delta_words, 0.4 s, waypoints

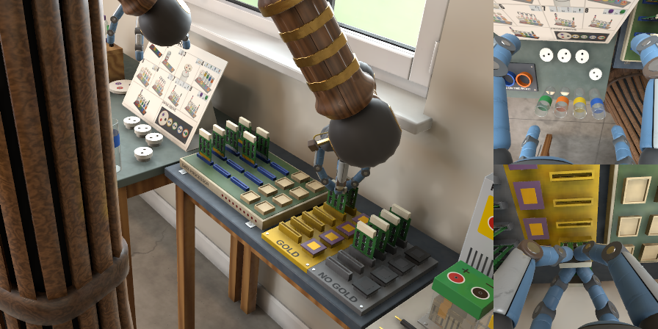R 267 717 1152, 0 100 1, 15 -1 99, 16, tips 0 -19 176, 15 -6 176, -3 16 177, -17 3 177. L -259 495 1533, 0 100 3, 100 0 -7, 195, tips 0 110 179, 110 0 179, 0 -110 179, -110 0 179. Base. Camera 791, 2 50 86, 100 -5 0

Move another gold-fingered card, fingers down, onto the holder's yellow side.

R left 1 up 1 near 1 open 7t500497501i507502501m502507501r494498501 L right 0 B500500500
